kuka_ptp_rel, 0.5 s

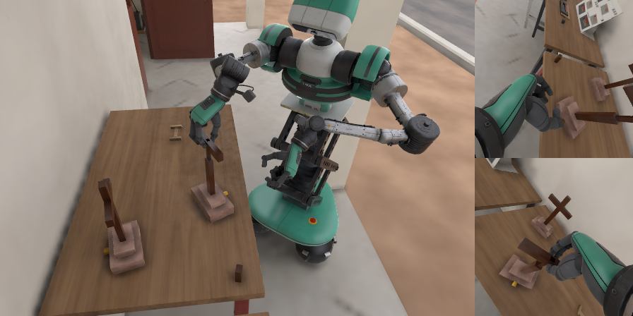R joints 97 10 -60 61 38 -100 59, 668 -71 277, 0 -1 -100, 92 -39 1, 13, tips 15 32 124, 23 60 126, 6 60 125, -10 43 56, -22 42 51. L joints 76 52 -72 117 38 -63 150, 589 81 167, 49 -74 -46, -61 -66 43, 18, tips 17 -23 107, 17 -70 108, 6 -44 74, -10 -40 66, -21 -39 60. Torso joints 229. Base. Camera 1231 430 855, -62 -43 -65, -57 82 0

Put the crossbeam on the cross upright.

R: PTP_REL {A1 -1.52, A2 0.67, A3 -0.24, A4 1.39, A5 -0.48, A6 0.50, A7 0.76}
R: GRIP(0.0)
R: SET_thumb({thumb_x -1.5, thumb_y 0.0, thumb_z 0.0})
L: GRIP(18.4)
